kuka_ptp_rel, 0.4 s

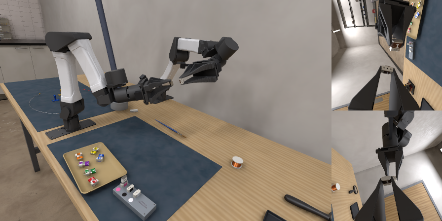R joints 25 -1 152 -78 80 95, 400 -63 253, 78 56 28, -21 -19 96, 18. L joints 24 37 52 40 28 40, 454 -51 278, -1 -96 -29, 26 28 -92, 21. Camera 813 -586 439, -57 71 -41, 76 65 8

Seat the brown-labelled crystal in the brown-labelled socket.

R: PTP_REL {A1 2.60, A2 1.41, A3 -4.00, A4 0.95, A5 3.22, A6 4.47}
R: GRIP(7.8)
L: PTP_REL {A1 -0.01, A2 -0.12, A3 -0.02, A4 2.50, A5 -1.22, A6 2.72}
L: GRIP(11.1)
